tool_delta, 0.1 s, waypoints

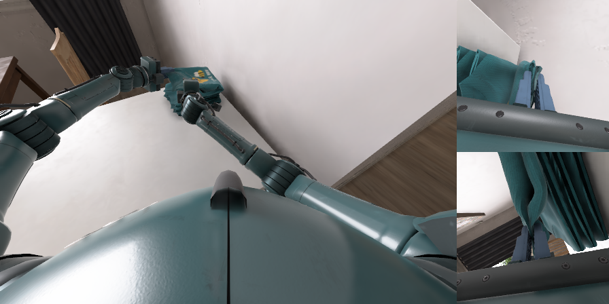R -150 347 545, -27 26 93, -11 95 -30, 7. L -241 340 658, 50 30 81, 29 -94 17, 8. Base. Head 0 54. Camera 1235, 0 81 58, 100 0 0

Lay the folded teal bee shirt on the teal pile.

R499501500500500500499 L501499498502500501497 B500500500 E500498
